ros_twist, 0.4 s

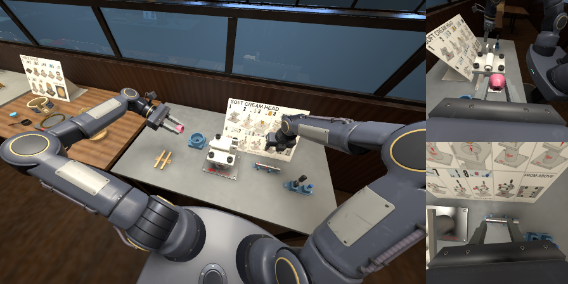R 511 -144 168, 22 4 -97, 16 -99 0, 46. L 415 290 281, 0 -87 -50, -100 0 0, 34. Base. Camera 44 23 742, 58 17 -79, 28 -96 0

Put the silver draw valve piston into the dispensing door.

right_twist: {linear: {x: -0.037, y: -0.091, z: -0.106}, angular: {x: 0.09, y: -0.12, z: 1.78}}
right_gripper: {position: 0.046}
left_twist: {linear: {x: 0.000, y: 0.000, z: 0.000}, angular: {x: 0.00, y: 0.00, z: 0.00}}
left_gripper: {position: 0.023}
cmd_vel: {linear: {x: 0.000, y: 0.000}, angular: {z: 0.000}}
